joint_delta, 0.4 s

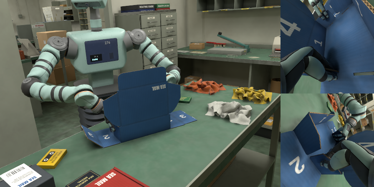R joints 52 43 -51 86 107 -64 -46, 515 -95 47, 25 8 -96, -9 99 6, 0, tips 13 31 104, 18 40 105, 4 42 105. L joints 36 35 -34 94 70 -71 2, 518 124 16, 14 5 -99, -55 83 -4, 6, tips 11 -14 106, 16 -27 99, 3 -38 102. Torso joints 299. Base. Camera 1414 -355 510, -87 37 -32, 42 91 -7

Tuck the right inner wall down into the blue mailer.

R499494501485504498487501t505530484i497475485m500495497 L502494503482507519474494t502486498i500504497m501501499 B500500500
